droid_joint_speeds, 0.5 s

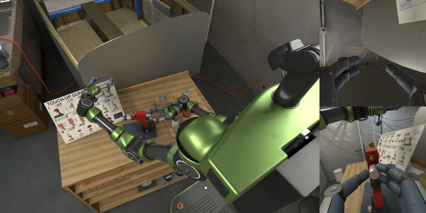R joints -15 15 68 92 -91 -5, 561 137 1050, 41 91 0, 91 -41 -4, 11, tips 0 -14 144, 12 14 146, -12 14 146. L joints 23 38 70 67 -53 -154, 791 285 1248, 42 -90 -11, 91 42 -4, 51, tips 0 34 145, 12 -33 146, -12 -34 146. Torso joints 736. Base. Camera -84 457 2066, 52 -32 -79, -53 -85 -1

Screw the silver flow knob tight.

[0.00, -0.03, 0.15, -0.34, 0.05, -0.29, 0.89, 0.000, -0.027, 0.010, 0.000, 0.023, 0.006, 0.000, 0.025, 0.007, 0.00, 0.00, 0.00, 0.00, 0.00, 0.00, 0.60, 0.000, 0.000, 0.000, 0.000, 0.000, 0.000, 0.000, 0.000, 0.000, 0.000, 0.000, 0.000, 0.000]
